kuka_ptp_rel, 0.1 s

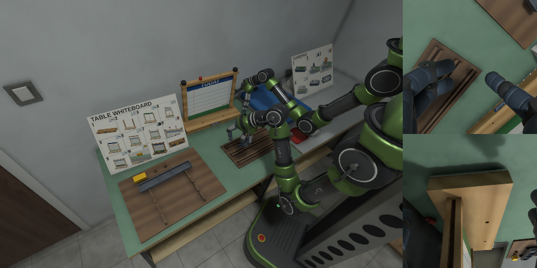R joints 13 19 98 13 -71 -155, 660 -267 81, 21 42 -88, -90 44 0, 126, tips 0 -75 145, 12 74 147, -12 74 147. L joints -27 5 141 -32 -98 -159, 462 116 194, 24 6 -97, 95 21 24, 34, tips 0 26 146, 12 -25 147, -12 -25 147. Torso joints 539. Base. Camera 233 686 874, 41 -55 -73, -80 -61 1

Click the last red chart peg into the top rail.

R: PTP_REL {A1 -0.54, A2 -0.26, A3 -1.35, A4 -0.28, A5 1.67, A6 0.17}
L: GRIP(33.6)
